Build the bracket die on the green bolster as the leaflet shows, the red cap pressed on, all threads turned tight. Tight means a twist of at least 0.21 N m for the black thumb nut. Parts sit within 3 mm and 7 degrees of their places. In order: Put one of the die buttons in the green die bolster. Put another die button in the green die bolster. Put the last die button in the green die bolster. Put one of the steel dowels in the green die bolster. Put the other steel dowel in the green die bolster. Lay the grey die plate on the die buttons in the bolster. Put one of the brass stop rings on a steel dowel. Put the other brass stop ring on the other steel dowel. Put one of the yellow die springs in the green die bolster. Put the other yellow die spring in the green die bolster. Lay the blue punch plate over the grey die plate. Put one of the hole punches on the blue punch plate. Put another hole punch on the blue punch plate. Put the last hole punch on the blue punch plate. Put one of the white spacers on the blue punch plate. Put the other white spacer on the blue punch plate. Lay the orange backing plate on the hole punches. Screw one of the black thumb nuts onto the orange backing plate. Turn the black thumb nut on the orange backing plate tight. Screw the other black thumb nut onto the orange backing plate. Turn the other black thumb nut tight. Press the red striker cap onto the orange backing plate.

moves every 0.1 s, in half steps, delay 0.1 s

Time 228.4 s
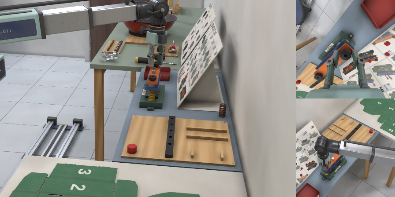C523 R515638671500600499568500574039e492583661

R500500500500390500500
R500500500500436500500
hold
hold
hold
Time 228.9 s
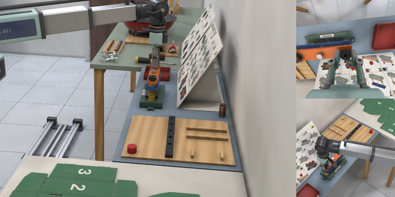C523 R515638671500600500516500599031e492583661

R500500500500508500500
R500500500500546500500
R500500500500592500500
R500500500500630500500
R500500500500648500500
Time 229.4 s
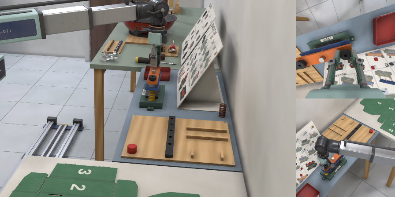C523 R515638671500600500541500591031e492583661

R500500500500654500500
R500500500500656500500
R500500500500656500500
R500500500498658499500
R500500500498658499500
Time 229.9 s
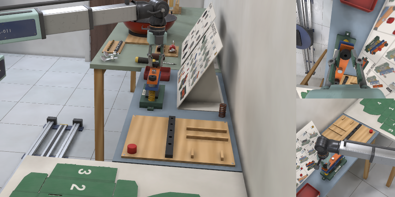C523 R515638671500600500599500511031e492583661

R500500500498658499500
R500500500499656497500
R500500500499656497500
R500500500499656497500
R502500501501658498500
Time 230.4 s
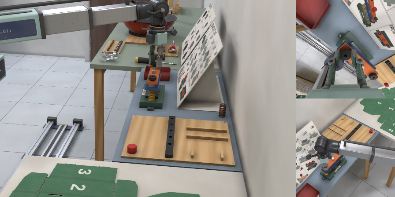C523 R515638671500600499559500419031e492583661

R502500501501658498500
R502500501501658498500
R502500501498658499500
R500500500500656500500
R500500500500656500500
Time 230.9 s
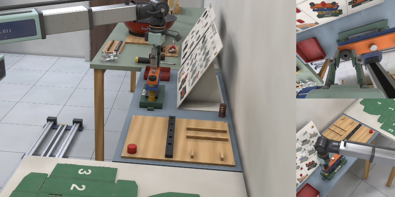C523 R515638671500600499458499409031e492583661

R500500500499656497500
R500500500499658497500
R500500500499658497500
R500500500501658498500
R500500500501658498500
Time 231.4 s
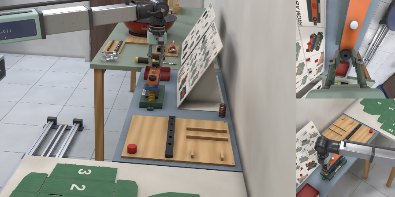C523 R515638671500600499400500492031e492583662

R500500500501656498500
R500500500500650500500
R500498500500610500500
hold
hold
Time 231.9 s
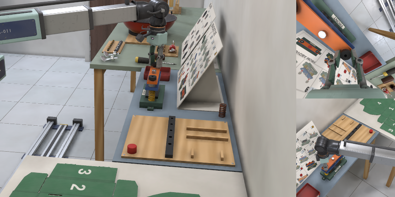C523 R515638671500600500435500576031e492583661

hold
R500498500500504500500
hold
hold
hold
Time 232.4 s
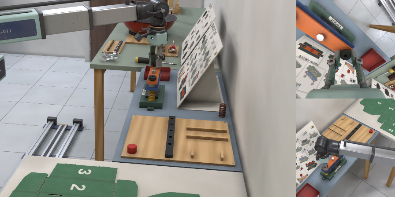C523 R515638671500600500441500581031e492583661

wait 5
R500496500500500500510
R500496500500500500508
hold
hold
R500502500500474500500
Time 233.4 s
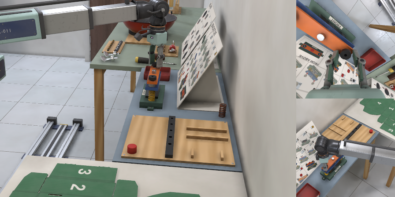C523 R515638671500600500441500581039e492583661

R500502500500430500500
R500500500500386500500
R500500500500360500500
R500500500500348500500
R500500500500344500500
